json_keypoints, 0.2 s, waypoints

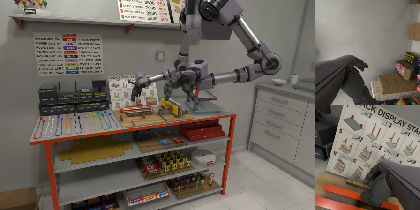R 396 -483 94, 19 13 -97, 7 -99 -12, 23, tips 15 28 124, 22 65 125, 5 66 125, -11 40 66, -27 38 60. L 235 436 354, 5 86 -51, -98 -6 -21, 96, tips 15 12 123, 26 -105 124, 5 -106 125, -16 -106 122, -40 -102 103. Base. Camera 432 1155 555, -14 -95 -29, -99 14 2
{"right": {"points": [374.0, -498.9, 210.7, 395.0, -462.2, 96.4, 397.9, -504.5, 91.3], "thumb": [14.6, 27.8, 124.1], "index": [22.1, 65.4, 125.1], "middle": [5.0, 65.8, 125.2], "ring": [-11.3, 39.8, 65.8], "little": [-27.1, 37.8, 59.7]}, "left": {"points": [228.4, 332.9, 415.4, 178.4, 432.0, 341.7, 291.5, 439.5, 366.3], "thumb": [15.1, 12.0, 123.1], "index": [25.9, -105.4, 124.4], "middle": [5.0, -106.2, 125.3], "ring": [-16.1, -106.3, 121.7], "little": [-39.7, -102.0, 103.2]}, "base": [0.0, 0.0, 0.000]}

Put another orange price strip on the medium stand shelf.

{"right": {"points": [374.0, -482.4, 205.8, 384.0, -457.6, 86.8, 390.0, -500.2, 86.2], "thumb": [14.6, 27.6, 124.1], "index": [22.0, 65.6, 124.8], "middle": [5.0, 66.0, 125.2], "ring": [-11.3, 39.8, 65.9], "little": [-27.1, 37.7, 59.7]}, "left": {"points": [228.4, 332.7, 415.4, 178.5, 431.7, 341.5, 291.6, 439.2, 366.2]}}
